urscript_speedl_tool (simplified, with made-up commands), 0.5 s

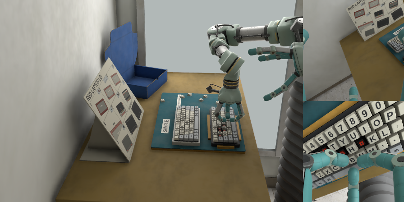R 291 749 1363, 0 100 -1, 91 1 41, 14, tips 0 -17 133, 13 7 132, -12 7 132. L 304 402 1030, -89 37 28, 28 -5 96, 142, tips 0 82 147, 71 -41 147, -71 -41 147. Camera 802, -1 43 90, 100 2 0

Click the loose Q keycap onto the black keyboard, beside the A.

right: speedl(in_tool([0.208, 0.053, -0.019, 0.21, 0.12, 0.07]), a=5)
right: rq_move(208)
right: set_thumb([0.000, 0.000, -0.002])
right: set_index([0.000, 0.000, 0.000])
right: set_middle([0.000, 0.000, 0.000])
left: speedl(in_tool([0.000, 0.004, -0.003, 0.00, 0.00, 0.00]), a=5)
left: rq_move(0)
left: set_thumb([0.000, 0.000, 0.000])
left: set_index([0.000, 0.000, 0.000])
left: set_middle([0.000, 0.000, 0.000])
